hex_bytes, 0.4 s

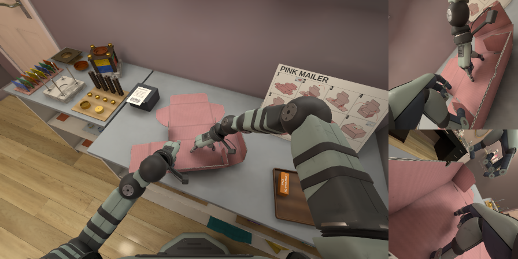R 35 700 391, -2 100 9, -100 -1 -10, 60, tips 13 -11 102, 13 87 104, 5 37 62, -9 34 55. L -69 608 309, 2 99 13, -23 13 -96, 32, tips 13 -9 91, 13 -70 91, 5 -37 62, -8 -34 55. Base. Head 0 54. Camera 711, 0 81 58, 100 0 0

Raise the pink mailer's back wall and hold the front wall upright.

80080080080080080070580080480C80080080080080080080080080070A6B87C29AB6A38AE9B2800800800800800800800800800800800800800800800800800
